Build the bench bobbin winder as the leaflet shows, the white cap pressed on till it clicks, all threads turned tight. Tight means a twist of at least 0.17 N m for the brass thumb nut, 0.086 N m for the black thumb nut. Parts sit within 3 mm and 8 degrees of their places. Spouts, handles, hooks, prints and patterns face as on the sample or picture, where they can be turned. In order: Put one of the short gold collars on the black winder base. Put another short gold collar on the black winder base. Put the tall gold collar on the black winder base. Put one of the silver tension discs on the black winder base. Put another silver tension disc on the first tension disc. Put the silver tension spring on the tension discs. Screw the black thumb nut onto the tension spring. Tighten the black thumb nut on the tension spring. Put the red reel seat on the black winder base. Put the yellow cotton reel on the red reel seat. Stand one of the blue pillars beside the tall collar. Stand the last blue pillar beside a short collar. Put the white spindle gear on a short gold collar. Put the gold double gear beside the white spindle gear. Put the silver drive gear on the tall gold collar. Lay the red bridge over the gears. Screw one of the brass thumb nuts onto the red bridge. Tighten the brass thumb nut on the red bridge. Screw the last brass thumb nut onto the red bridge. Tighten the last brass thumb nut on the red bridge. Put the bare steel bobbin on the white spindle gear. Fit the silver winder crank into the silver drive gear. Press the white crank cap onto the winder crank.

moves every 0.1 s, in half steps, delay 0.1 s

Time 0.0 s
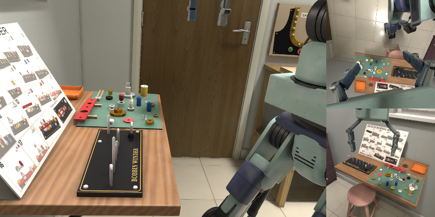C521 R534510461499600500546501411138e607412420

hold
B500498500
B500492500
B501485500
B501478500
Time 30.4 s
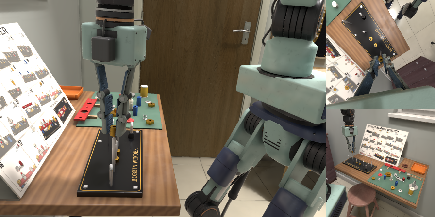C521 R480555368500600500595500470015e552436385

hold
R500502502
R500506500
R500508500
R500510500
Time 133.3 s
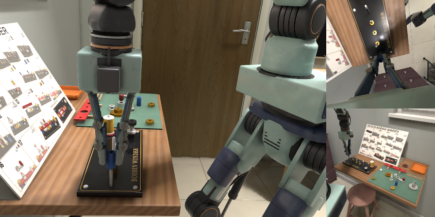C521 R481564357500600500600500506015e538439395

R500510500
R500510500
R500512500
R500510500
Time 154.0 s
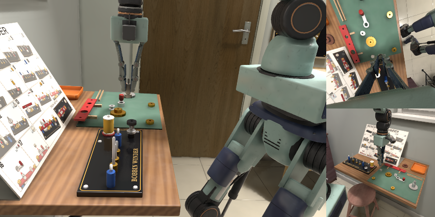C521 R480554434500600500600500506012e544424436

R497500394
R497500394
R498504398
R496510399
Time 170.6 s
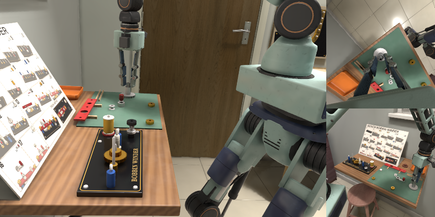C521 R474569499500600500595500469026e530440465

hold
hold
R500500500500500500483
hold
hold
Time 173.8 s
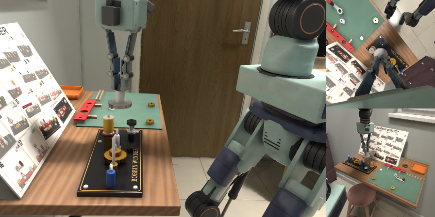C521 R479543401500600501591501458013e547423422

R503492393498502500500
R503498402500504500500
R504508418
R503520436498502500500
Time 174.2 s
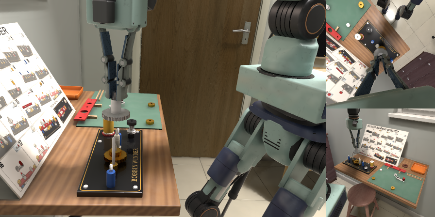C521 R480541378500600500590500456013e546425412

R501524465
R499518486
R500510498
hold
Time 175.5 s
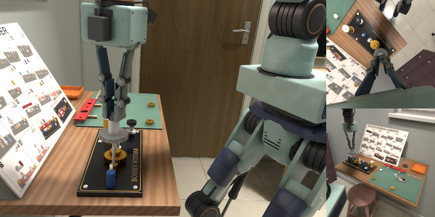C521 R480548369500600500589500455013e543429407

R500508500
R500506500
hold
hold
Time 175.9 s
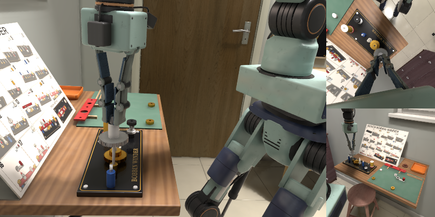C521 R480550369500600499589500455013e542430407

hold
R500508500
R500520500
R500530500
R500534500
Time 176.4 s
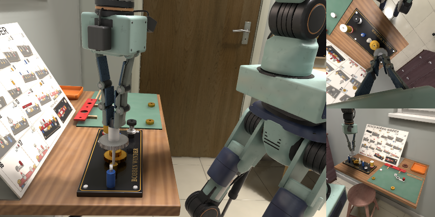C521 R480552369500600500589500455013e541431406

R500538500
R500538500
R500530500
R500522500
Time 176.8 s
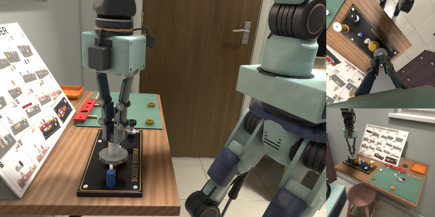C521 R480560369500600500589500455013e538434404

hold
R500502500
hold
hold
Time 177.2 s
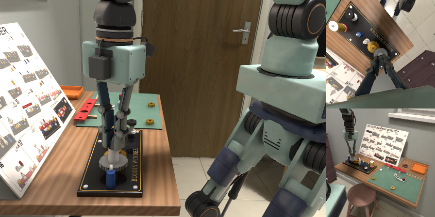C521 R480563369500600499589500455013e537435404

R500500500500502500532
hold
hold
hold
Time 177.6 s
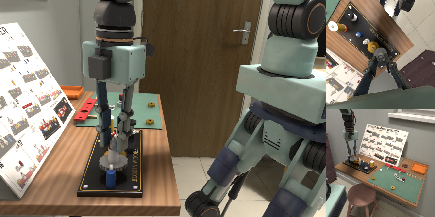C521 R480563368500600499589500455033e537435404

hold
hold
R500492500
R500480500
R499464504500498500500
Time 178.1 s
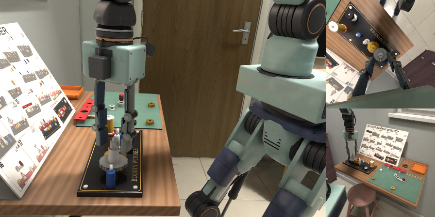C521 R480562369500600500589500455045e537435404

R496452509500496500500
R487456529500494500500
R477472558500490500500
R468490582500486500500
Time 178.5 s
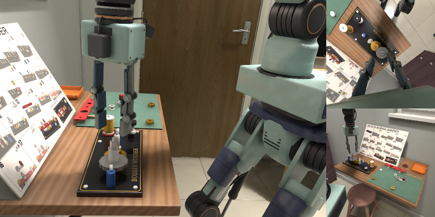C521 R479553372499600500590500457045e540431408

R460502596500484500500
R461514600500484500500
R459518602500484500500
R459518602502484500500
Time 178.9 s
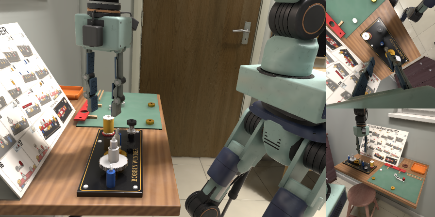C521 R471553391499600499595500468045e537430417

R459518602502484500500
R459520602500484500500
R459520602500484502500
R459520600500484502500
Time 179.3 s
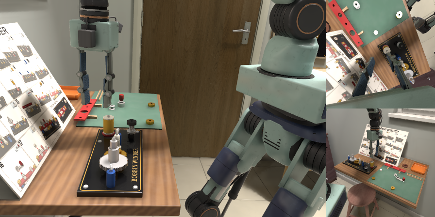C521 R462557414500600499598500480045e530434427

R458518598500484500500
R459522600502484500500
R461528600502486502500
R468534584500486502500
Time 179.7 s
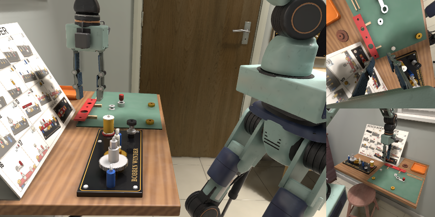C521 R452562436500600500600500492045e523440438

R474538564500488502500
R482536540500492502500
R491528518500494502500
R497518507
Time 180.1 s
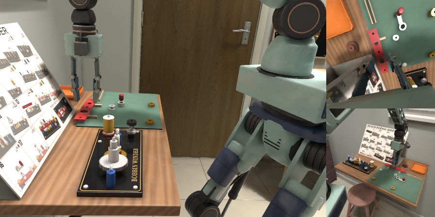C521 R446570451500600499600500501045e518448447

hold
hold
hold
R502512500
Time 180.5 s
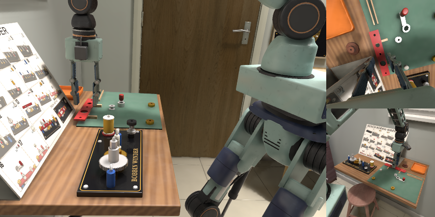C521 R446572451499600500600501502045e517449447

R502526500
R502526500
R500518500
hold
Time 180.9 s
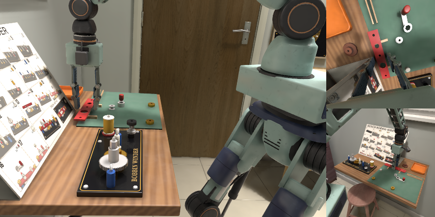C521 R446576451499600500600501502045e516451448

hold
hold
R500500500500500500481
hold
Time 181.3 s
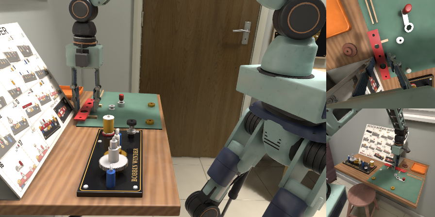C521 R446577452499600500600501502044e515452448

hold
hold
hold
hold
R500486500
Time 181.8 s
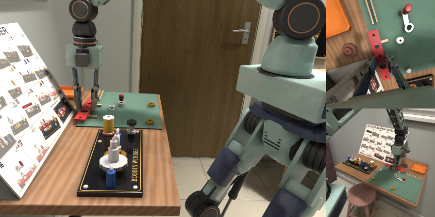C521 R446577452499600500600501502031e515452448

R501470496
R507444482
R514428467
R525430442502498498500
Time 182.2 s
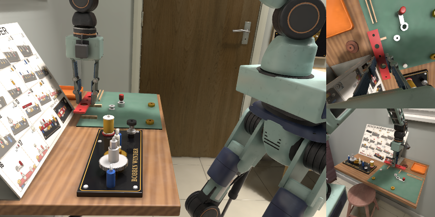C521 R447568449499600500600501502031e518448447

R535444422
R541460408
R544474403
R543482400
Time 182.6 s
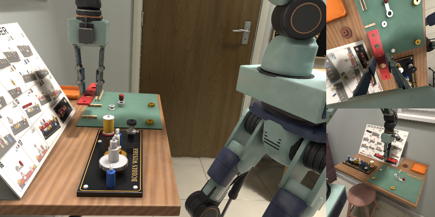C521 R455557432499600501600501503031e526437438

R543484400498498498500
R545484399
R545484399500498500500
R543484400
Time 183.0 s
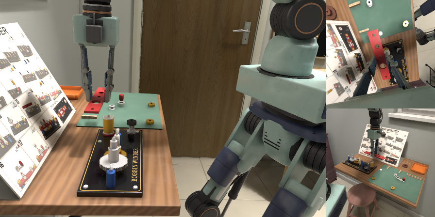C521 R465554409499600500600501504031e533432429

R543484400
R542490404500498498500
R540496404
R534508418
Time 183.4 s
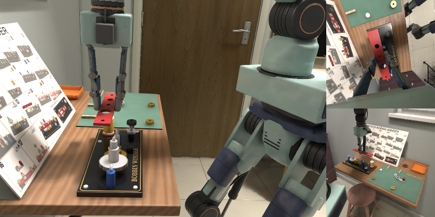C521 R475551388500600500600500505031e538429420

R527518440
R514524467
R505522487
R502512498
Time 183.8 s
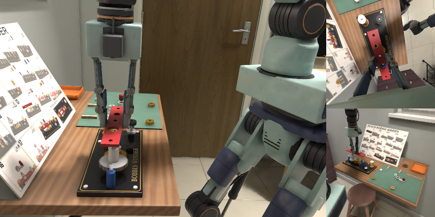C521 R479555376500600500600500505031e538430414

hold
hold
R500516500e496504491
R500530500e489510488
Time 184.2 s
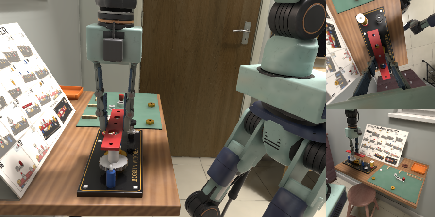C521 R480556376500600500600500505031e537431413

R500530500e488512492
R500520502
R500510502
hold
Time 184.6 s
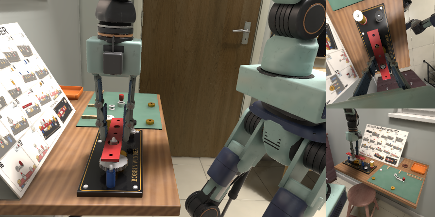C521 R480562376500600500600500505031e535433411

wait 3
R502500498
R502504498
R500508500
R500510500498500500500
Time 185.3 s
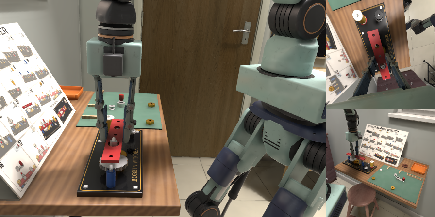C521 R480563376500600500600500505031e535434411

R500510500
R500508500
R500508500
R500510500
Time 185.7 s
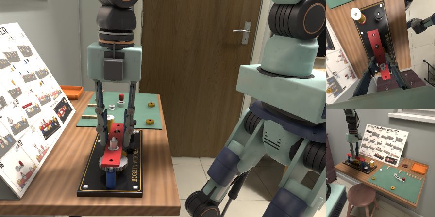C521 R480565376500600499600500505031e534435411

R500510500
R500510500
R500510500
R500510500
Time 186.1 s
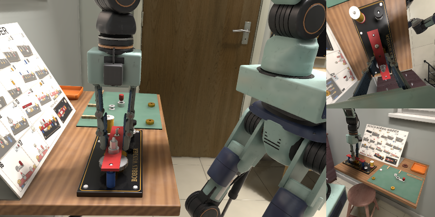C521 R480567376500600499600500505031e532436411

R500508500
R500506500
hold
hold
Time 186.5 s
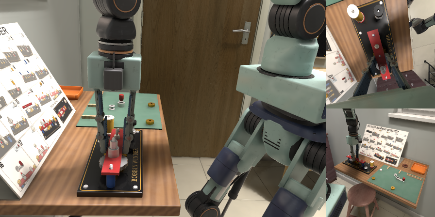C521 R480569376500600499600500505031e532437410

R500500500500500500510
R500500500500500500507
hold
hold
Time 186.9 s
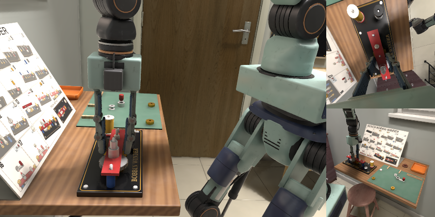C521 R480569376500600499600500505039e532437410

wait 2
R500486500
R500470500500498500500
R501454504500496500500
R502446512500494500500
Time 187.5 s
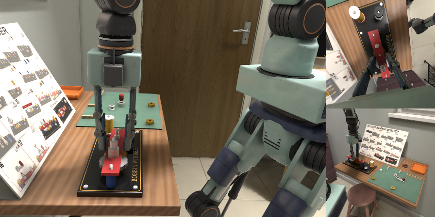C521 R480566376500600499600500506039e533435411

R511454536500486500500
R521470563500478500500
R528488586500474500500
R528500600500472500500
